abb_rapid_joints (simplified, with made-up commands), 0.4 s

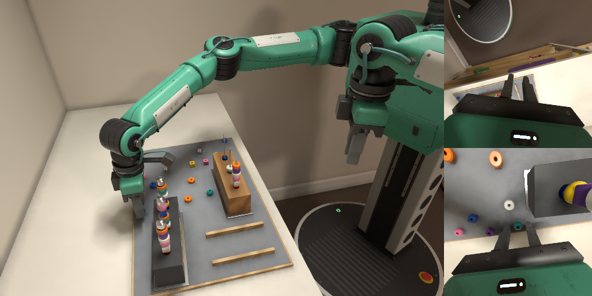R joints 93 16 -110 43 -74 79 -137, 804 -206 33, 1 0 -100, 32 95 1, 34. L joints 108 36 -85 118 109 -96 39, 454 104 240, 1 -1 -100, 71 71 0, 20. Torso joints 518. Camera 906 372 587, -42 -70 -57, -84 54 -3
T_ROB_R: MoveAbsJ [92.6,16.0,-109.6,42.8,-74.2,78.5,-136.7], v10, fine, tool0;
T_ROB_R: g_MoveTo 34.0;
T_ROB_L: MoveAbsJ [108.1,35.9,-85.4,118.1,109.4,-95.7,38.8], v10, fine, tool0;
T_ROB_L: g_MoveTo 20.5;
Set_torso [518.2];

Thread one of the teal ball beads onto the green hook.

T_ROB_R: MoveAbsJ [91.8,15.9,-109.7,42.7,-74.6,77.7,-136.7], v30, fine, tool0;
